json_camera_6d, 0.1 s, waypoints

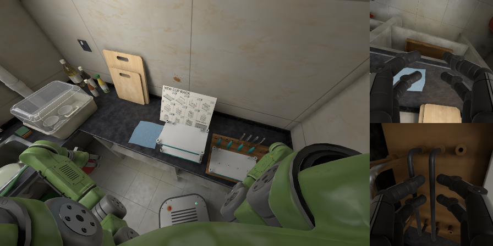R 546 298 771, 33 63 70, -90 -1 44, 16, tips 18 -16 147, 18 16 146, -18 16 146, -18 -16 146. L -487 204 657, 2 39 92, -99 -9 6, 32, tips 18 24 147, 18 -24 147, -18 -23 147, -18 24 146. Base. Camera 868, 0 -58 -81
{"right": {"position": [0.546, 0.298, 0.771], "rotation": [-0.284, 0.778, -0.560, -0.900, -0.014, 0.436], "gripper": 0.016, "thumb": [0.018, -0.016, 0.147], "index": [0.018, 0.016, 0.146], "middle": [-0.018, 0.016, 0.146], "ring": [-0.018, -0.016, 0.146]}, "left": {"position": [-0.487, 0.204, 0.657], "rotation": [-0.102, 0.918, -0.382, -0.995, -0.086, 0.058], "gripper": 0.032, "thumb": [0.018, 0.024, 0.147], "index": [0.018, -0.024, 0.147], "middle": [-0.018, -0.023, 0.147], "ring": [-0.018, 0.024, 0.146]}, "base": [0.000, 0.000, 0.000]}

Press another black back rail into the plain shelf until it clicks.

{"right": {"position": [0.547, 0.299, 0.772], "rotation": [-0.283, 0.778, -0.561, -0.900, -0.013, 0.436], "gripper": 0.016, "thumb": [0.018, -0.016, 0.146], "index": [0.018, 0.017, 0.146], "middle": [-0.018, 0.016, 0.146], "ring": [-0.018, -0.016, 0.146]}, "left": {"position": [-0.487, 0.205, 0.656], "rotation": [-0.100, 0.918, -0.384, -0.995, -0.084, 0.058], "gripper": 0.031, "thumb": [0.018, 0.024, 0.147], "index": [0.018, -0.024, 0.147], "middle": [-0.018, -0.023, 0.146], "ring": [-0.018, 0.022, 0.146]}, "base": [0.001, 0.000, 0.000]}
